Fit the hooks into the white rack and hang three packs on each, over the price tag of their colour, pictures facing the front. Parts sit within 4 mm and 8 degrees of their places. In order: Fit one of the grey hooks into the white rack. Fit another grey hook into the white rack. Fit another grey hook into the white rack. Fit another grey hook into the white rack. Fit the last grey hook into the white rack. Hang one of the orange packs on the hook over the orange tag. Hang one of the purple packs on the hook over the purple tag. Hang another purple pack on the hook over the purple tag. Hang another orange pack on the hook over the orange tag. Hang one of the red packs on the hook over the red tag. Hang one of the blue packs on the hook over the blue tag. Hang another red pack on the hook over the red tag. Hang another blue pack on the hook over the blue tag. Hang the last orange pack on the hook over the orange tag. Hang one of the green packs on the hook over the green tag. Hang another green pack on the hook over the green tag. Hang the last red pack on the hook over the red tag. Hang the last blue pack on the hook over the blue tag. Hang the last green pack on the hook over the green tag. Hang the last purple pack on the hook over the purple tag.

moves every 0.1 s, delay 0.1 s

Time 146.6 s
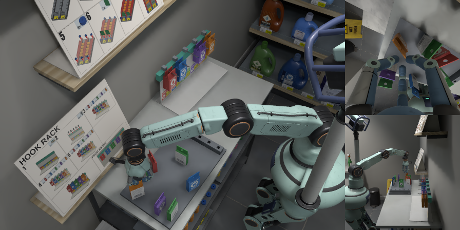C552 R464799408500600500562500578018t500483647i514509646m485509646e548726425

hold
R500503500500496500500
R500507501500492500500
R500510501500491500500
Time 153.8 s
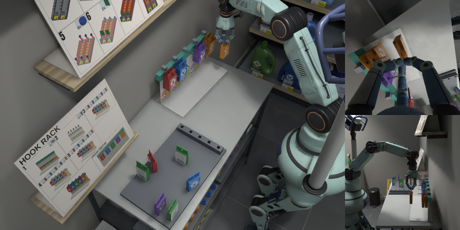C552 R560775585505600501495501400000t500495644i507506645m494502644e604697512

R488506509
R486507510
R488505509
R493503505
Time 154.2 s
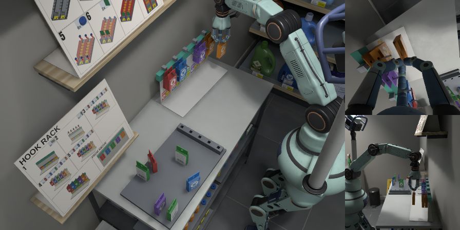C552 R555777589505600500495501400000t500495644i507506645m494502644e600704516

hold
hold
hold
R498504503501498502500
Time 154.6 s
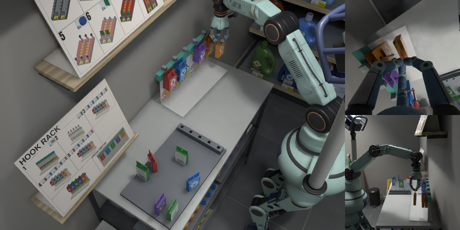C552 R555778589505600501495501400000t500495644i507506645m494502644e600705517

R496507506501497503500
R494506506500498502500
R493503506
R491501507
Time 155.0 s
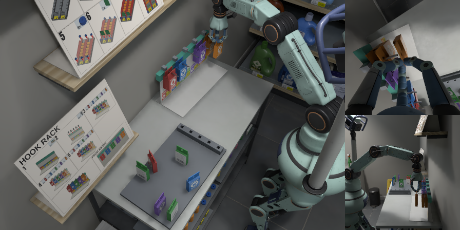C552 R552780592502600501498501400000t500495644i507506645m494502644e599708519

R490501507
R489502506
R490503505
R494502503
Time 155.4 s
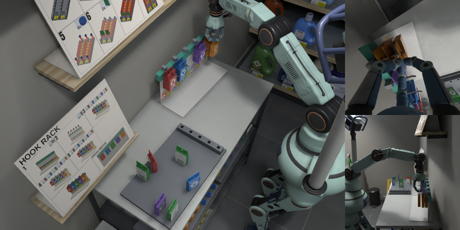C552 R548781594502600501498501400000t500495644i507506645m494502644e596715522

hold
hold
Rt500522485i472482476m528485476
Rt500508496i489493494m511494494
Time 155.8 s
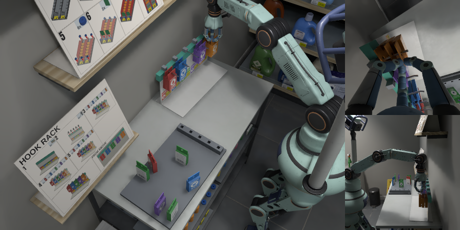C552 R547781595502600501498501400000t500495645i507506645m494502644e595716522

Rt500499500i501500500m499500500
Rt500497500i502501500m498502500
Ri502501499m498502499
Rt500499499
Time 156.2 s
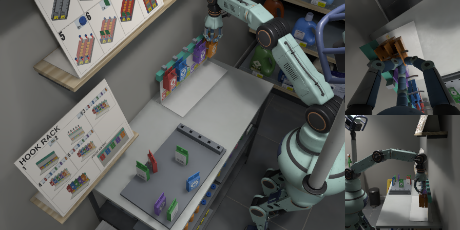C552 R547781595502600501498501400005t500491645i510508646m491503645e596716522

hold
hold
R500498500
R500488500
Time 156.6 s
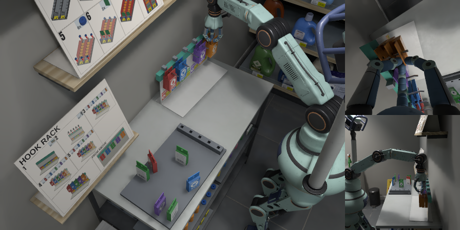C552 R547781595502600501498501400006t500491645i511508645m491504644e596716522

R499479497t500495501i503502501m496502501
R495480482500505500500t500493501i503501500m495503501
R490486466500511500500i504501501m495504502
R486495452500514500500t500496501
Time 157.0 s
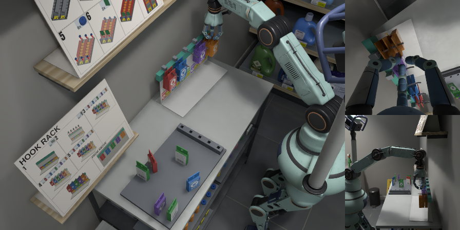C552 R545773587502600501490502400014t500485646i513509646m487507645e596708517

R483503444500517500500i502500501
R483507442500518500500
R483507443499517500500
R483507442499518500500t500499500
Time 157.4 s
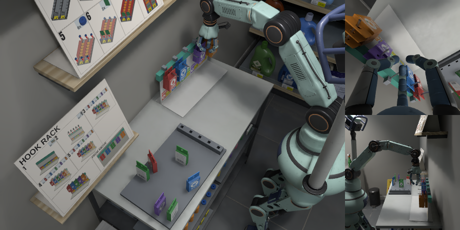C552 R537776563502600501465502406018t500483646i515509647m486508646e596694501

R483508442499518500500
R482508442500518501500
R482507442500518501500
R483507442499518500500
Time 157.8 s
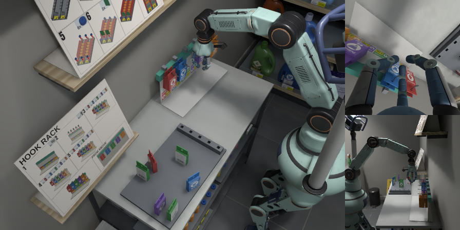C552 R529779537501600502441502419018t500483646i515509647m486508646e596687489

R483507443499517500500
R483508442499518500500
R483507442499518500500
R483508443499517500500
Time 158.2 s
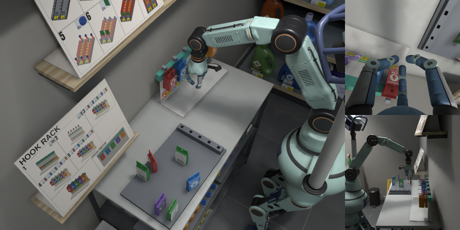C552 R522782512501600501422501438018t500483646i515509647m486508646e594684479

R483508442499518500500
R483507443500518501500
R483508443500518501500
R483508442499518500500
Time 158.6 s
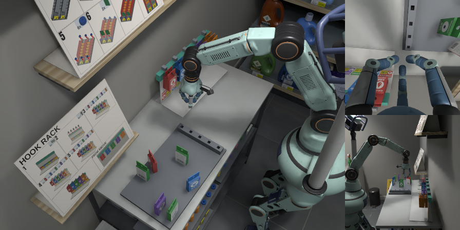C552 R514786487501600501408501461018t500483646i515509647m486508646e590685469

R482508442499518500500
R482508443499517501500
R483509444500517501500
R485514450500516501500
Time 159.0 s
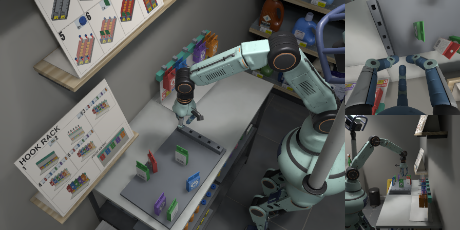C552 R506789462501600501401501486018t500483646i515509647m486508646e584688460

R488519460499513501500
R493522477499507500500
R498520493
R500513500
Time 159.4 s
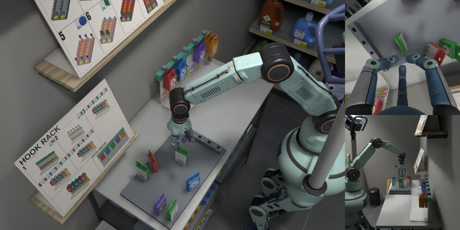C552 R503798450501600501400501498018t500483646i515509647m486508646e578693455

hold
hold
hold
R500508501
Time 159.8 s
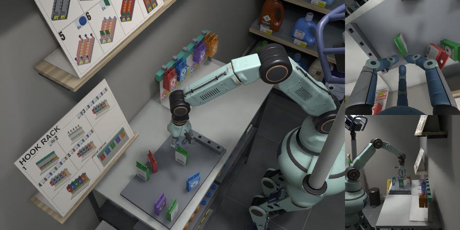C552 R503799450500600500400500498018t500483646i515509647m486508646e578693455

R499515501
R499517501
R500513500t500504500i496497500m504498500
R501508500
